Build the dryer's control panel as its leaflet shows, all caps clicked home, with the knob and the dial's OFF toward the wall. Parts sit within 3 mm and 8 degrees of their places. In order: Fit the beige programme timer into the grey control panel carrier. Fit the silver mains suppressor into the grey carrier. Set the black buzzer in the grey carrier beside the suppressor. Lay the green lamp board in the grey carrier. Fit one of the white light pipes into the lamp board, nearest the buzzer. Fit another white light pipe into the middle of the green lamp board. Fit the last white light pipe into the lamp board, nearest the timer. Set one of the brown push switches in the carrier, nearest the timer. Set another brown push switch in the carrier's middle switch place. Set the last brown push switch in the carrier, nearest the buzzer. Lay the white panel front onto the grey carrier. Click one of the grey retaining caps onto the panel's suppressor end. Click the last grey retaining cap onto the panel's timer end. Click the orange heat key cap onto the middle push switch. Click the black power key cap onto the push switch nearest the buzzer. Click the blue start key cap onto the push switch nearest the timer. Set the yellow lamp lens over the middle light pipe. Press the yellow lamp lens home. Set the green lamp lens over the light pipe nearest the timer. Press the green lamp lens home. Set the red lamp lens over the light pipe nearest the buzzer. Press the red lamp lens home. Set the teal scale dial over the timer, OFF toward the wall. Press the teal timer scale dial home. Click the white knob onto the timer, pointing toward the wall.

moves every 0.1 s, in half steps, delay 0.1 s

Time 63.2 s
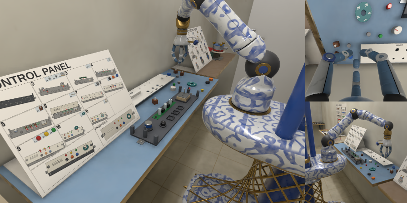C529 R542577527500600498410499457022t500482646i516509646m484510647e548494447

R500516615504540502500t500496500i503502500m497501500e514576600
R501544598504534502500t500491500i507505500m492504500
R499570575503528503500t500490500i508505500m492504500
R500570544503520503500
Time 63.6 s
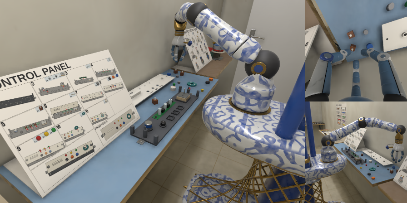C529 R542584550500600499401500483032t500475646i520512646m479512647e550511469

R499558517503512503500m497502500
R498532504
hold
hold
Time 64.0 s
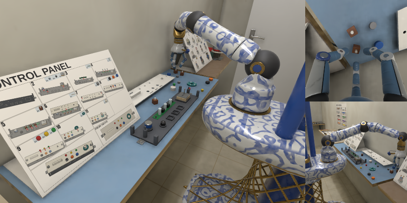C529 R542594554498600499400498491042t500471646i525515646m475514647e551519475

hold
R500512497501468499500t500502500i499499500m502499500
R502526496501440499500i497498499m504498499e493506498
R501534499500456500500t500505498i492495497m508495497e494514503
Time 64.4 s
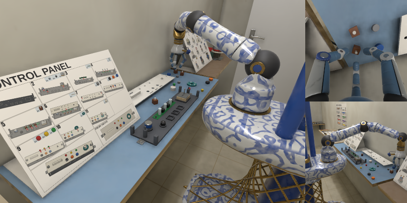C529 R542596554499600500403499474040t500472646i524514646m476514647e551519475

R500536500t500503500i497498500m502498500
R500522500500498500500t500508501i495497501m505497501
R500506500t500509502i493496502m506496502
Rt500506501i497498501m504498501
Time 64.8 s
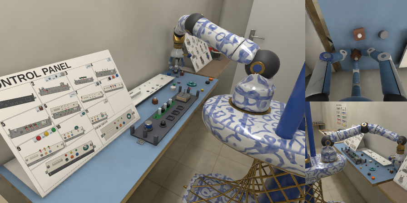C529 R542601554499600500408499462027t500478647i519511646m481511647e550521475

Rt500503500i499500500m502499500
Rt500504497i494497496m507497496
Rt500508495i488494493m512494493
Rt500508496i487493494m513493493
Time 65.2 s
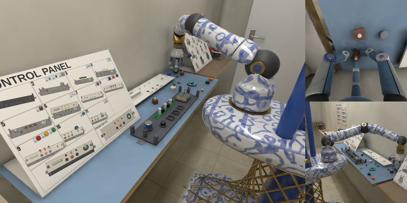C529 R542602554499600500407499462021t500483646i517509646m483509647e550521475

hold
hold
R501474499500502500500
R500444494500504500500i488495494
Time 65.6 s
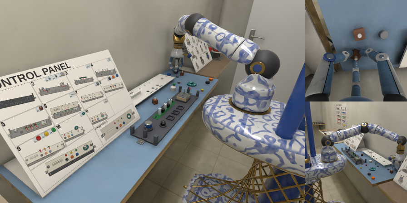C529 R542601554499600500407499462021t500483646i517509646m484509646e550521475

R497420476500508500500
R495412450500514500500
R493430419500518500500e473430418
R491458394499520499500t500509496i486493493m515494493e467434400
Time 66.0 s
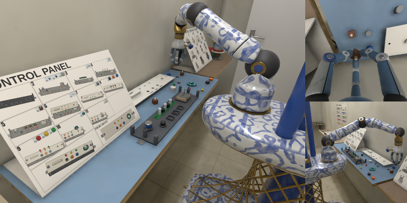C529 R542583543498600501404498472021t500483646i516509646m483508646e548507463

R490482381497520497500e473440394
R490494375499522499500e478446392
R490498375499524499500i486494493e487454392
R490500378497526497500e495460395
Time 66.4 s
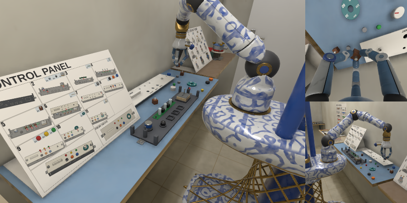C529 R540581520498600501401498486020t500483646i516509646m484509646e544496445

R489500377497528497500e504466395
R490500378499528499500e511470394
R490500375497526500500e515476393
R490500375497526500500e522482392
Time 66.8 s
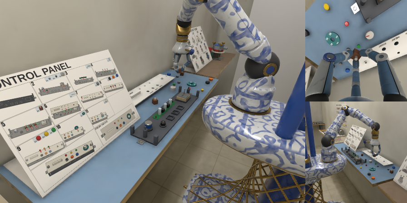C529 R539581493499600501400499507020t500483646i516509646m484509646e545488421

R490500378499526499500e528490392
R489500377497526497500e532496391
R489500377497526497500e536504389
R490502375497526500500e542514387
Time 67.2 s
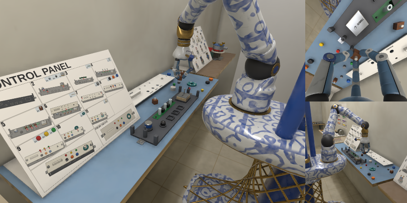C529 R537581465499600500404499526020t500483646i516509646m484509646e552485396

R489506374497524500500e548524387
R490514381499520499500e549530397
R491540396499516499500e534534419
R493564419497514500500e515534445
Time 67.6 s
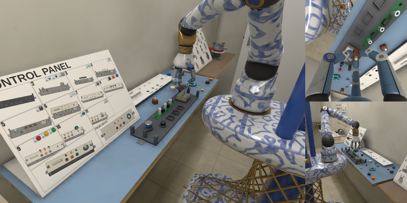C529 R535584439500600500409500542020t500483646i516509646m484509646e563490371

R495566453499512501500e495528474
R498556480499508501500e482518495
R502532496
R500510500
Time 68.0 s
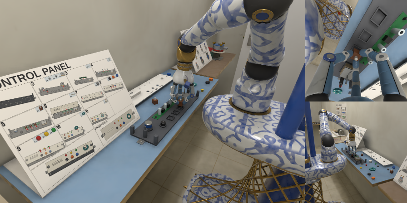C529 R535597430500600499413501549020t500483646i516509646m484509646e562496364

hold
hold
R500500500
R501504501
R501508501
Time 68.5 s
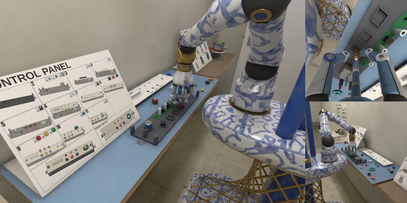C529 R535598430500600499413500549020t500483646i516509646m484509646e562496364

R500508500500502500500m515495493
R500506500
R500506500
R500506500
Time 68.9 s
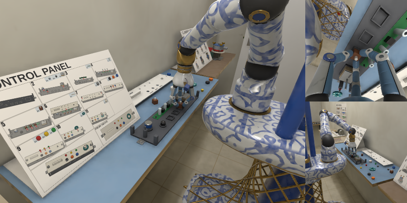C529 R535599429500600499413500550020t500483646i516509646m484509646e561496364

R501506501
R501504501
R500502500
hold
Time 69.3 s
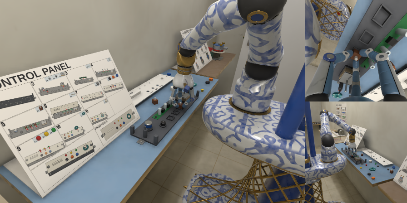C529 R535600430500600499413500550020t500483646i516509646m484509646e560497365

Ri485495493
hold
Rt500506497i489496495m512496495
Rt500502499i496498498m504499498
Rt500499500i501500500m499500500
Rt500499500m499501500
Rt500498500i501501500m499501500
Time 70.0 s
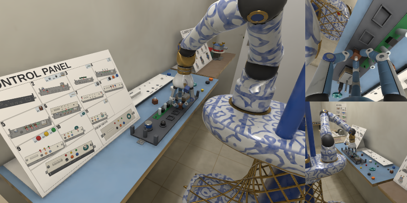C529 R535600430500600499413500550022t500482646i517509646m483509647e560497365

Rt500498500i502501500m499501500
Rt500494500i505503500m495503500
Rt500493500i505504500m495504500
Ri503503500
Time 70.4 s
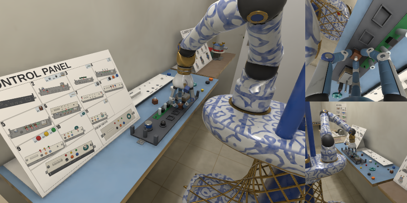C529 R535601430500600499413500550031t500477646i521511646m479511647e560497365

hold
R500494500t500497501i502501500m498501500
R500470503500498500500
R501444513500494500500m499501500e525480501
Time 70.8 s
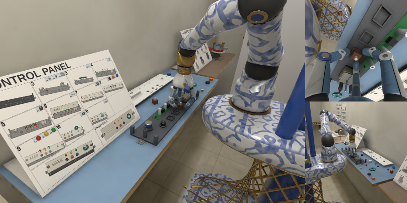C529 R535600430500600499413500550038t500473646i523514646m476514647e561497365

R508436547500486500500t500499500e505472528
R515440587500480500500e479462563
R519464614500474500500e460462595
R521488625501468499500e452468616
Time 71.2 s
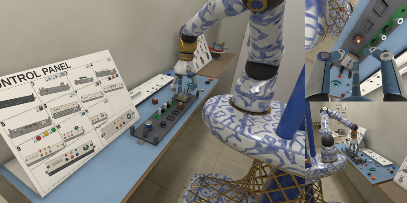C529 R537587440499600499409500541041t500471647i525514646m475514647e562490372

R522496630501464499500e455476624
R522498630501462499500e463484625
R524500631503460500500e470494624
R522498632503460500500e476504621
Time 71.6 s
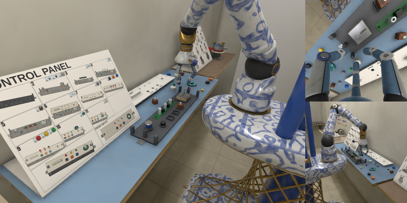C529 R541586468500600498401500515042t500471647i525514646m475515647e552484398

R524498631503458500500e480512617
R522500630501458501500e486520614
R522500630501460501500e493526613
R522500632503460500500e500532612
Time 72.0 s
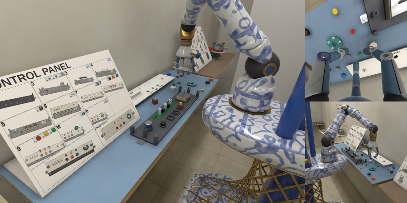C529 R545585496500600498401499484042t500471647i525514646m475515647e547487425

R524500631503462500500e506536609
R524502628503466503500e513542608
R522510630503468503500e520552610
R520520618503474503500e525556600
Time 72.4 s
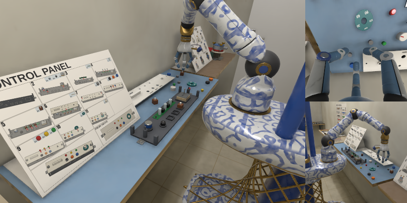C529 R549585525500600499410499456042t500471647i525514646m475515647e547496450

R514536583503482503500e517550574
R508546547503488503500
R502530520
R501510507503498500500
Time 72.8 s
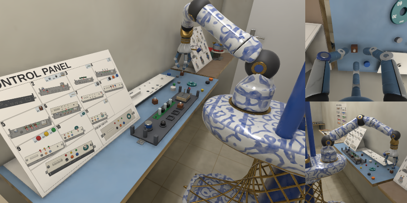C529 R552592544499600499418499443042t500471647i525514646m475515647e551507467

hold
hold
R501516499t500502500i499499500m501499500
R501534499t500504499i496498499m505497499
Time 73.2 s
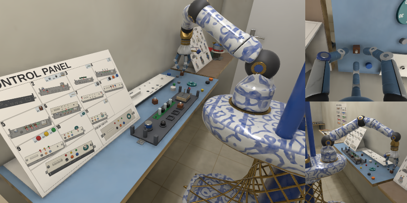C529 R552594545499600500418499443042t500471647i525514646m475515647e551507467

R501538499t500502500i499499500m501499500
R501530499
R501516499
R500506500
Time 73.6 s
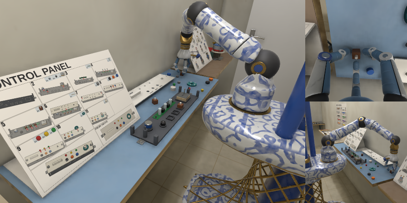C529 R552601544499600500418499443037t500474647i523513646m477513647e550510469

hold
Rt500503500i498499500m503499500
Rt500509500i493497500m507496500
Rt500509500i492496500m508495500
